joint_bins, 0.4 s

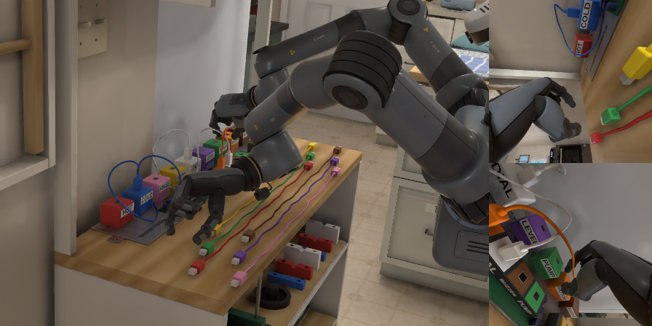R joints 125 64 -124 99 -118 63 -122, 640 -262 66, 16 -56 -81, 98 2 18, 8, tips 17 29 124, 25 65 125, 6 44 75, -13 40 67. L joints 130 60 -128 116 -122 87 -106, 542 279 57, 7 76 -64, -96 -11 -24, 18, tips 16 -22 123, 26 -70 124, 6 -44 75, -13 -40 66. Torso joints 455. Base. Camera 162 1356 607, 24 -91 -34, -95 -29 8

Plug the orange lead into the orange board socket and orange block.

128 128 128 128 128 128 128 0 128 133 128 128 124 128 128 128 128 128 128 128 128 128 128 128 128 128 128 49 128 128 128 128 128 128 128 128 128 128 128 128 128 128 128 128
